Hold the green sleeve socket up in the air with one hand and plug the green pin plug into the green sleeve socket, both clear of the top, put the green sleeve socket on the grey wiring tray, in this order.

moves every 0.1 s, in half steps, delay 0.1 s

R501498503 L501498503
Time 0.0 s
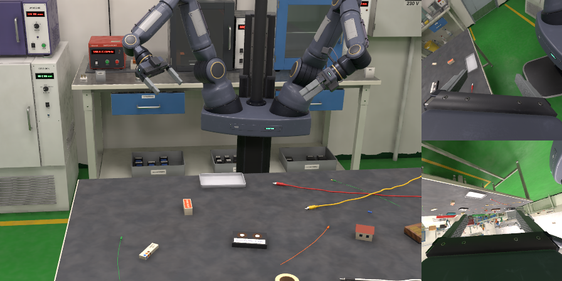C522 R465649747565557451566489575110e473571820 L584647718422562497530542586110e631573789

B502498502
B507493507
B514485514
B521478521
B528471527
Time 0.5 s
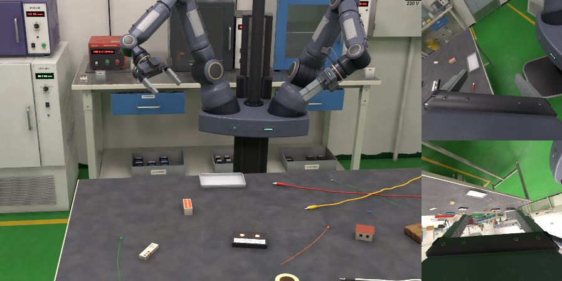C522 R462649739567558453563489577110e467571813 L582646715422562494527542587110e627573788

B535465533
B541460538
B544456542
B547453545
B549452547
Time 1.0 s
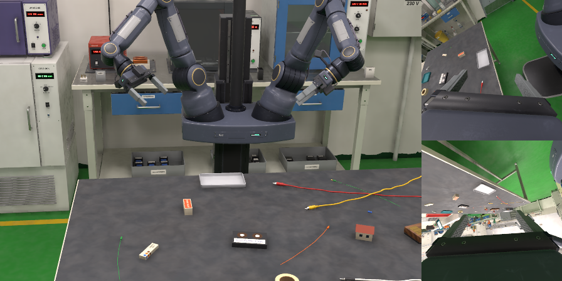C522 R453649707573557463551489585110e448571780 L576646700424562483514542590110e609573778

B551451548
B551451548
B547454545
B544456542
B540460539
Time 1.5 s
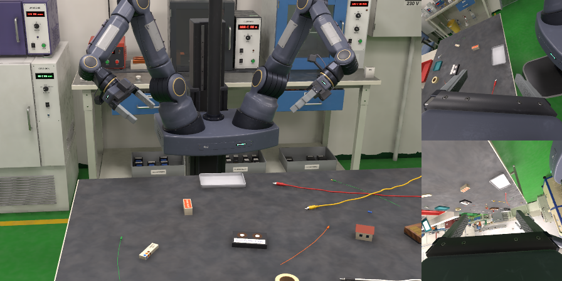C522 R449649667578557476536489593110e432571739 L571647681428562471499541591110e591573764

B536464535
B529470528
B523476522
B516484516
B509491509
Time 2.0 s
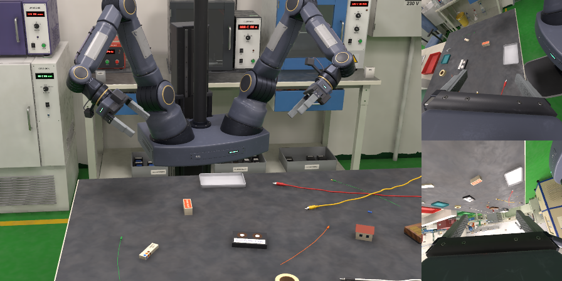C522 R450649644580557484527489596110e426571714 L570647669431562464490541590110e582573754

hold
hold
hold
hold
hold
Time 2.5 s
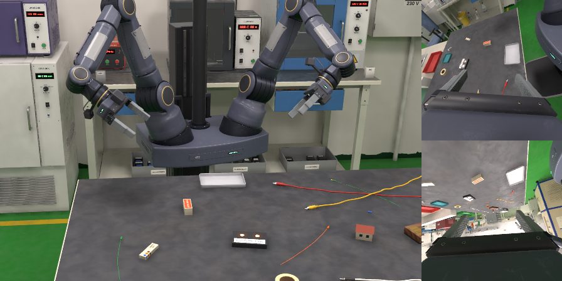C522 R450649643580557484526489596110e425571712 L570647669431562463489542590110e581573754

hold
hold
R498504492495496504460 L507504505501502496460
R498508482489490509460 L514510505500502493460
R496514471484486516460 L521516505501504488460
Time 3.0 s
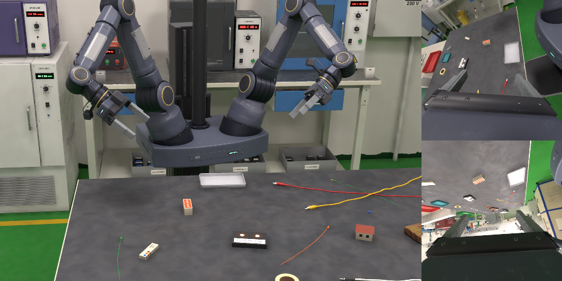C522 R450650640579559485523494597110e425571710 L571648669432564464491542591109e581573753

R493516464479482520500 L527520506501506484500
R493520457477478523500 L532524510501508481465
R493522454476476525461 L534528511502508479500
R494522452476474525500 L537528510502508479500
R493524449476472525500 L538528509502508479500
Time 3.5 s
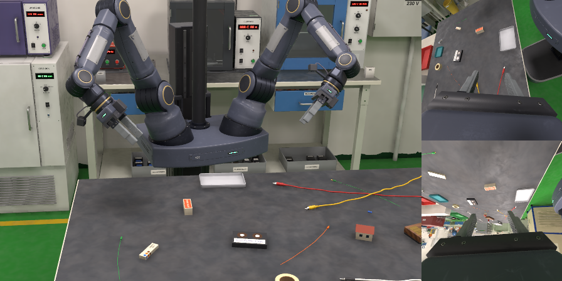C522 R448656629569572487502516599070e422574703 L580654671442575469504541591060e582574751

R493524449479470524500 L538528509502508479500
R491522453479470524500 L535526509502508479500
R492522451479470524500 L535526509503510478500
R493524449479468524500 L537528510505510479500
R495524451481468524500 L535528509504510481500
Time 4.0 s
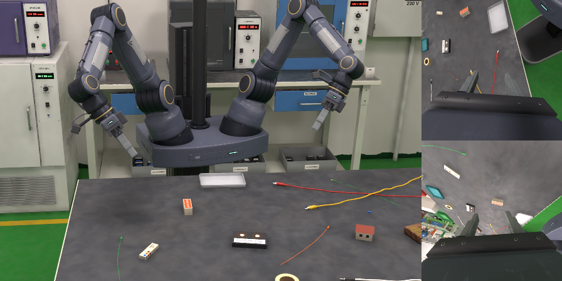C522 R447662615555583490469531590060e420579691 L589662673454586476519536591060e583575748

R492522451484468523500 L535528509504510481500
R491522453484468523500 L535528509504510481500
R492524451486466524500 L535530509506510480500
R494524452487464523500 L533532508506510480500
R494524452488464521500 L533532508505510482500
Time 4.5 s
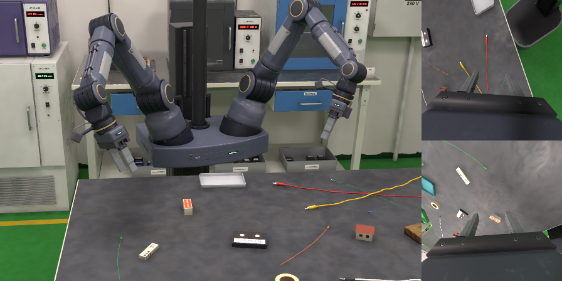C522 R445669601539592493437532570060e421585678 L599670675468593483533527590060e584576744

R494526452490464522500 L532532510505512482500
R493528454491464523500 L532532510505512482500
R494530455493464522500 L529534507506510480500
R493532457493462522500 L528536509506510480500
R492534458494462520500 L524536507505512482500
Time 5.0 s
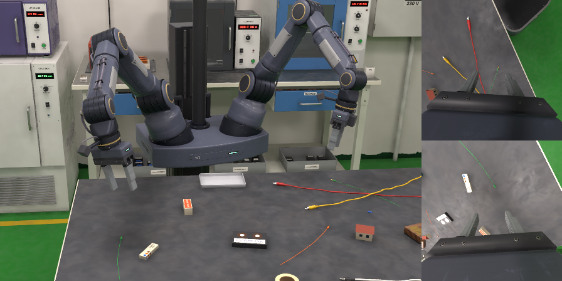C522 R443677589522597497412522542060e426595665 L607679677483598491546516587060e585578739

R494534459495462521500 L523538506507512483500
R494540462497462522500 L520540506508510481500
R497542469498462521500 L517542507507510483500
R497542476500466517500 L513540506506510487500
R498540484502470516500 L509538504505506489500
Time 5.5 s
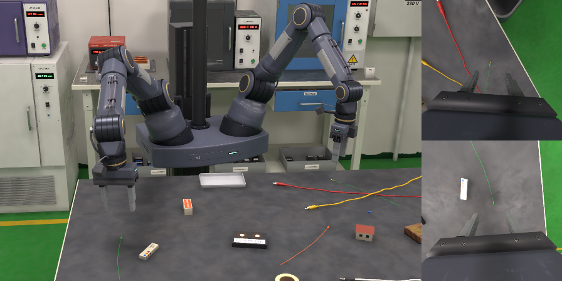C522 R442688579505600500401505509060e432606654 L612690678497600499556503583060e586580732

R498540492500480510500 L505534503
R498540496499490504500 L501530503501502498500
R498532499 L501522503
R500524500 L500514500
R501510503
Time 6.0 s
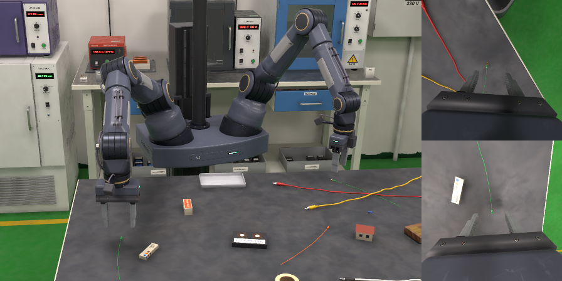C522 R442698577500600500400500499060e434611650 L612698678500600500558500582060e587583727

hold
hold
L501500503
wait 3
R501496503 L499498504
hold
hold
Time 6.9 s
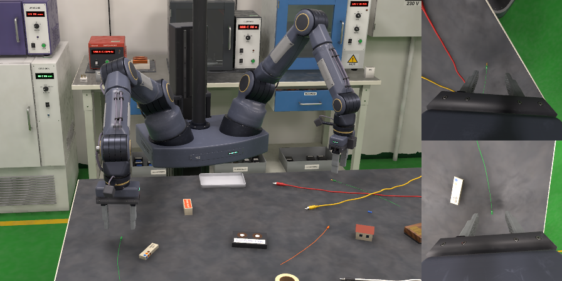C522 R442698578500600500400500499060e434611651 L612698678500600500557500582060e587583727

hold
R499508502499500502464 L498508496500500500464
R499520502 L497518491
R500530500500502500500 L493526486
R498534499 L493530486498502499500
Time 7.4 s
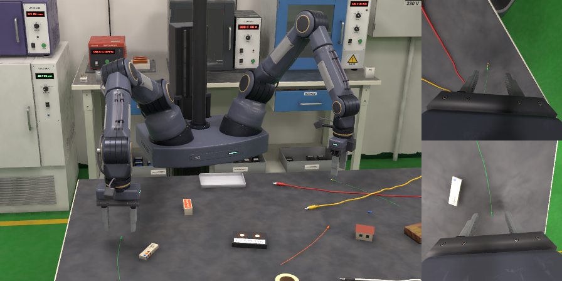C522 R442701577500600500400500500046e434612650 L612701676500600500557500582046e588585724

R500532500500502500500 L493530488
R499526502 L496526495
R501518503 L498518499
R499512502 L500514500
R502506501 L502508501
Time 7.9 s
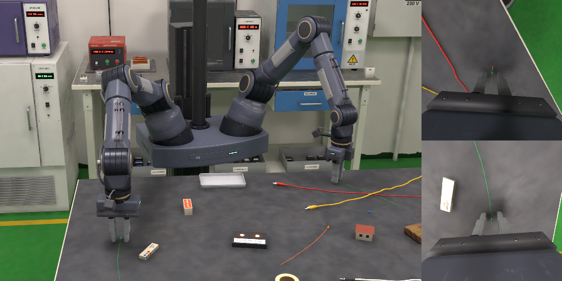C522 R442708577500600500400500501024e434616648 L611708674500600500558500581024e589588720

R499504502 L501504503
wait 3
L500502500
R501502503500500500476 L500502500500500500476
hold
hold
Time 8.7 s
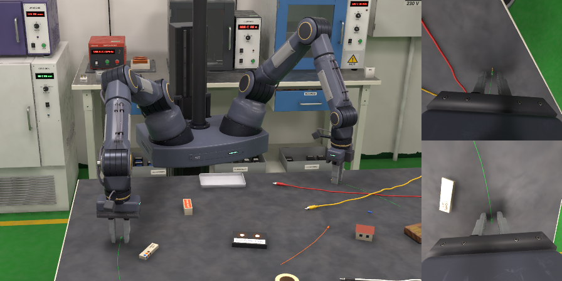C522 R442708577500600500400500501024e434616648 L611708674500600500558500581023e589589719

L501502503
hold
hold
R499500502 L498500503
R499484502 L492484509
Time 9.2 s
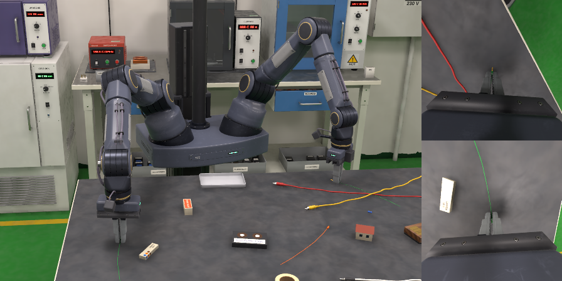C522 R442708577500600500400500501004e434616648 L611708674500600500558500581004e589589719

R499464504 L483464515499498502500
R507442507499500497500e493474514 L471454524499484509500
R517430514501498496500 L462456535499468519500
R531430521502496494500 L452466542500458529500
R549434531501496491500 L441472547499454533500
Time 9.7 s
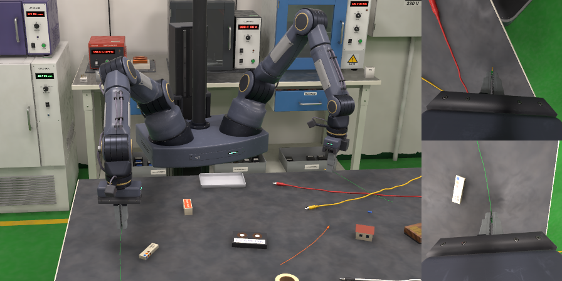C522 R445695579503600500400503499004e433608652 L602699681489599498541507591004e587582730

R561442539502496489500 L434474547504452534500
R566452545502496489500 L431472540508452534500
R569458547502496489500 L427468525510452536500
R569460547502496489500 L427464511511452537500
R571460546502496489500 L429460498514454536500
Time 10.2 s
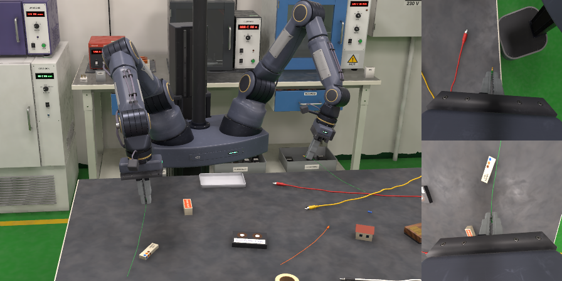C522 R462682591512599502401512496004e434596660 L584691689460591492494506600004e586577740

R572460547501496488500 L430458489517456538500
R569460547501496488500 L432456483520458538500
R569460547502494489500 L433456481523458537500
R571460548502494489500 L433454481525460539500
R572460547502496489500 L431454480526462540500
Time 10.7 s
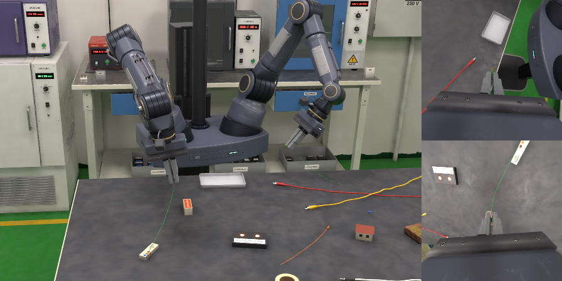C522 R481672603521598504403522492004e436588667 L566679684435575488459479589004e585577740

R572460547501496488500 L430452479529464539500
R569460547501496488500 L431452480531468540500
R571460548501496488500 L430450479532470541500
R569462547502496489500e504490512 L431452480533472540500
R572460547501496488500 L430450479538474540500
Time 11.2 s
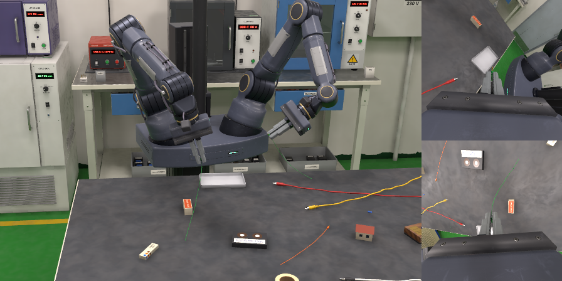C522 R500661615531595506406531489004e438584673 L548667678416552484451439562004e584577737

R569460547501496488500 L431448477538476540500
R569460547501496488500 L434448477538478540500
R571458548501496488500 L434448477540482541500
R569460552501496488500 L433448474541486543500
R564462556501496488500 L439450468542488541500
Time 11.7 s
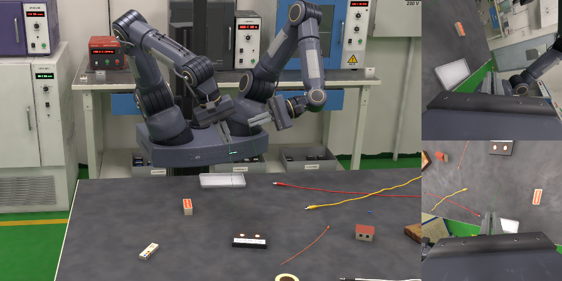C522 R519651628540591508410541485004e441580677 L530653671405524482472407525004e583579732

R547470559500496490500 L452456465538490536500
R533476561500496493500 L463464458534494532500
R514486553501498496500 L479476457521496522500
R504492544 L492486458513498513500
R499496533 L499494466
